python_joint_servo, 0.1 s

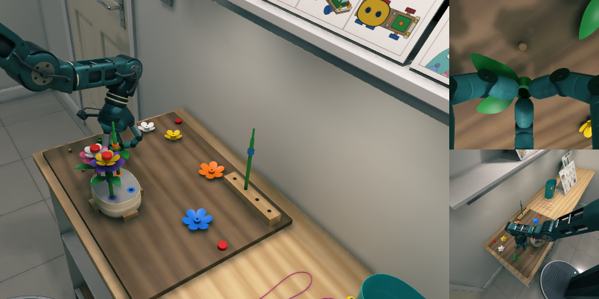R joints -14 32 46 -6 -111 -12, 483 97 872, 10 6 -99, 90 42 11, 12, tips 0 -15 136, 12 7 137, -12 7 136. Torso joints 835. Base. Camera 119 -850 1634, 49 62 -61, 82 -58 7
arm.servo_j([-0.246, 0.553, 0.811, -0.098, -1.938, -0.206])
arm.gripper.move(0.012)
arm.move_thumb(0.000, -0.015, 0.136)
arm.move_index(0.012, 0.007, 0.137)
arm.move_middle(-0.012, 0.007, 0.136)
torso.move(0.835)
base.move(0.000, 0.000, 0.000)

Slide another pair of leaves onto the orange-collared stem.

arm.servo_j([-0.171, 0.593, 0.754, 0.106, -1.953, 0.060])
arm.gripper.move(0.000)
arm.move_thumb(0.000, -0.008, 0.131)
arm.move_index(0.003, 0.001, 0.129)
arm.move_middle(-0.004, 0.001, 0.130)
